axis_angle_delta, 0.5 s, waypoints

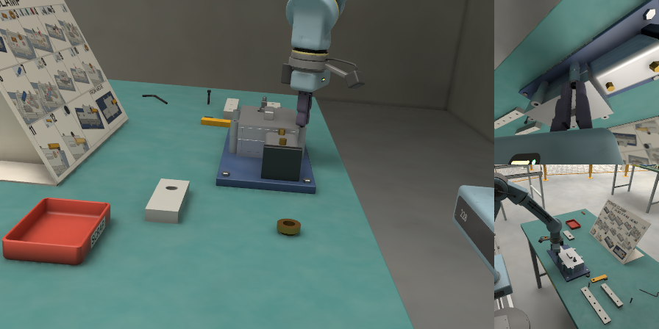R 492 -81 90, 0 0 -100, 37 93 0, 7. Base. Camera 571 902 317, 1 -95 -31, -100 -4 8

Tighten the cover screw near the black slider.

position: 0.1 -0.3 0.0; rotation: 0.00 0.00 -1.00 68.4; gripper: 0.0
base: 0.0 0.0 0.0
